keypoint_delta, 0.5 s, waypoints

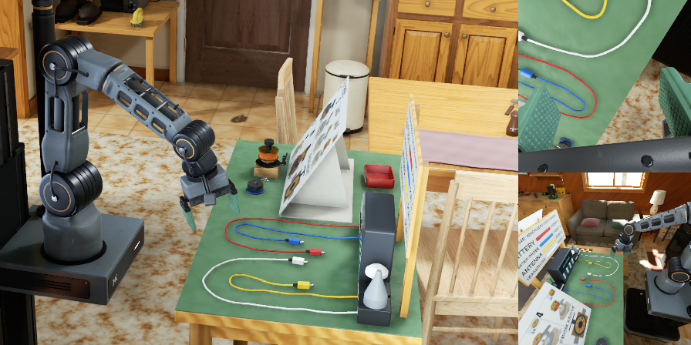R -57 903 1720, 24 97 8, -90 25 -36, 94. Base. Camera 1056, 2 42 91, 100 -5 0

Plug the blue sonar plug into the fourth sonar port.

R543522596466514526562478410 B500500500
